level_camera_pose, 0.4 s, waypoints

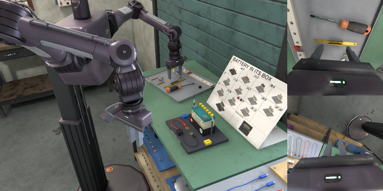R -67 520 578, 0 100 0, -75 -1 66, 21. L 145 749 1439, 0 100 0, -85 0 -53, 75. Base. Camera 814, -4 52 85, 100 8 0
R483630395500600500425499566021 L536687610500600500415500447075 B500500500

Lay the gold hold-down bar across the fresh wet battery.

R483630395500600501425499566021 L536697610500600500415500448075
